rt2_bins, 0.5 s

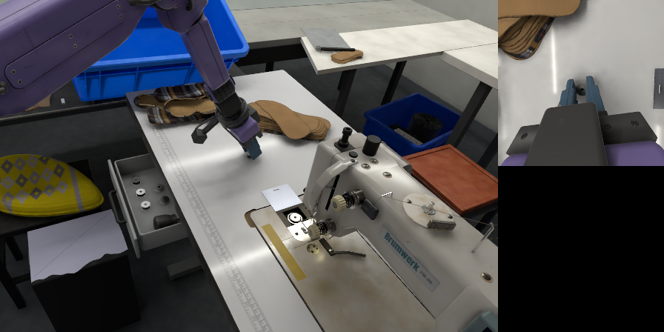R 622 -245 115, 38 -28 -88, -60 -80 0, 19. Camera -45 -399 644, 74 17 -65, 30 -95 10

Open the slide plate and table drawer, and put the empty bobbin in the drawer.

0 105 172 165 128 128 128 255
